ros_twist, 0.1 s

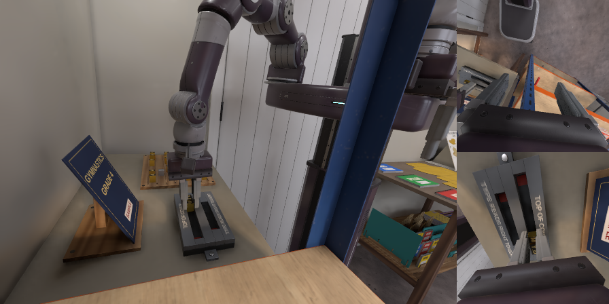R 460 -79 892, -6 1 -100, 95 -30 -6, 17. L 269 209 1111, 0 0 -100, 0 100 0, 94. Base. Camera 672 307 1166, -60 -74 -30, -79 60 11

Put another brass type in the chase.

right_twist: {linear: {x: -0.005, y: 0.003, z: -0.015}, angular: {x: -0.01, y: -0.16, z: 0.00}}
right_gripper: {position: 0.010}
left_twist: {linear: {x: 0.000, y: 0.000, z: 0.000}, angular: {x: 0.00, y: 0.00, z: 0.00}}
left_gripper: {position: 0.094}
cmd_vel: {linear: {x: 0.000, y: 0.000}, angular: {z: 0.00}}
